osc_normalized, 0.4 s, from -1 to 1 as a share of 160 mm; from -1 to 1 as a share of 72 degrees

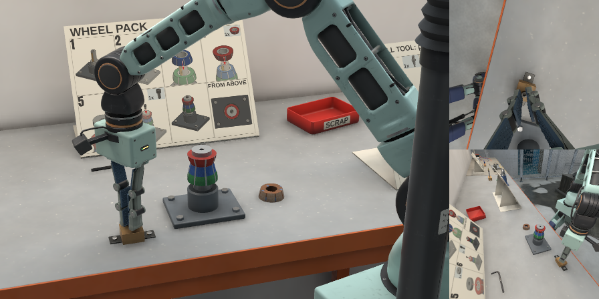R 471 308 46, 0 0 -100, 93 36 0, 11. Camera -646 710 734, 80 -43 -43, -47 -88 -1

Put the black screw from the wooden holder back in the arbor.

[0.001, 0.000, 0.062, 0.000, 0.000, 0.000, 1.00]
